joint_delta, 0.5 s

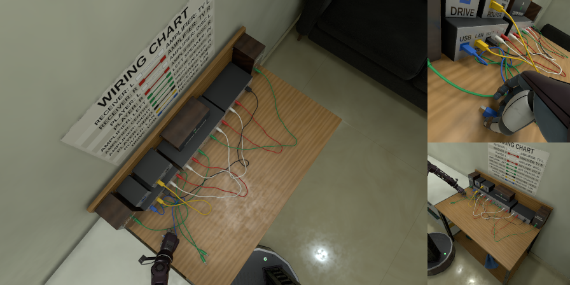R joints 107 -5 139 103 4 13 -65, 411 -441 21, 22 -16 -96, -57 -82 0, 18, tips 13 18 105, 18 62 106, 4 35 95, -8 34 55, -18 33 50. Torso joints 560. Base. Camera 187 -525 1240, -3 -24 -97, -99 14 0

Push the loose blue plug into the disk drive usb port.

R499510504500473492520503t499496500i500498500m500503503r500501499l500500500 B500500500
